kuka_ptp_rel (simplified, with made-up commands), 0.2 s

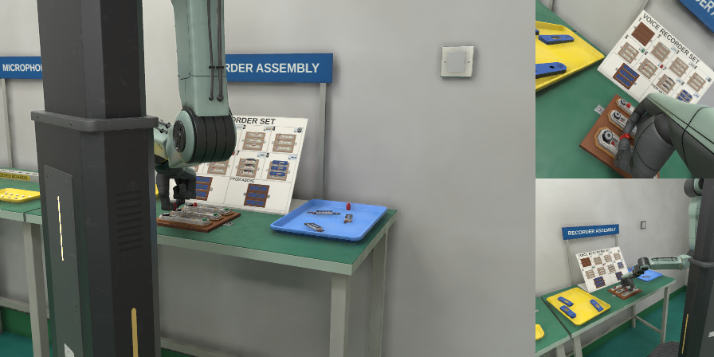R joints -80 -13 104 -35 -70 61, 245 359 40, 5 2 -100, 90 43 6, 0, tips 22 42 128, 24 69 131, 8 52 81, -13 50 71. Torso joints 782. Base. Camera -462 -854 399, 64 75 -19, 76 -65 1

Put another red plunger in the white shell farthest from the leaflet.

PTP_REL {A1 -0.67, A2 0.38, A3 -1.59, A4 -0.48, A5 0.63, A6 1.33}
GRIP(0.0)
